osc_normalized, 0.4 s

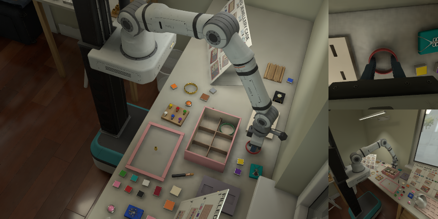R 660 -156 14, -1 0 -100, 0 -100 0, 34. Base. Camera 608 -993 1279, -24 55 -80, 92 39 0

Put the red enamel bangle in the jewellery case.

[0.002, 0.000, 0.080, 0.000, 0.000, 0.000, 0.30, 0.000, 0.000, 0.000]
